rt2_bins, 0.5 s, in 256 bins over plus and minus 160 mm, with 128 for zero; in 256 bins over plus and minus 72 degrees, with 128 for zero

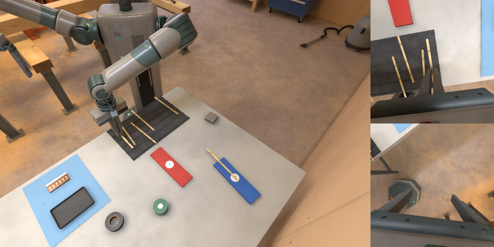R 420 -459 1088, 0 0 -100, 0 -100 0, 128. L 612 -40 896, 0 0 -100, 63 -78 0, 6. Base. Camera 1165 210 1608, -63 5 -77, 8 100 0

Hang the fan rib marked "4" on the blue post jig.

0 128 128 128 128 128 128 0 159 207 135 128 128 125 245 128 128 128
